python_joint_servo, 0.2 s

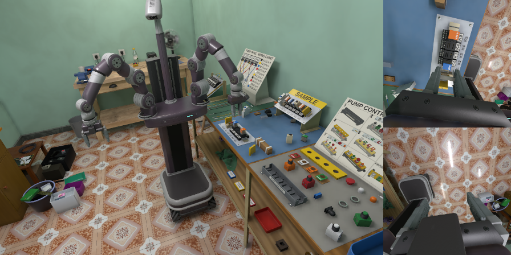R joints 60 10 22 103 0 45 -60, 240 -497 141, 0 0 -100, 0 -100 0, 94. L joints 30 -4 27 117 0 39 149, 307 330 140, 1 0 -100, -1 -100 0, 32. Torso joints 637. Base. Camera 1386 -256 776, -83 22 -51, 31 94 -10
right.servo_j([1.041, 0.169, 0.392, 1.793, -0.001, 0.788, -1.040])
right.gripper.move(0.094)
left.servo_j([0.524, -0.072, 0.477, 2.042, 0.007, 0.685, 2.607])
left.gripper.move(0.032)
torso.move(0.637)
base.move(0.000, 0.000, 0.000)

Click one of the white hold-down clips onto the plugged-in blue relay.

right.servo_j([1.041, 0.169, 0.392, 1.794, -0.001, 0.788, -1.041])
left.servo_j([0.533, -0.066, 0.517, 2.075, 0.003, 0.612, 2.601])
left.gripper.move(0.000)
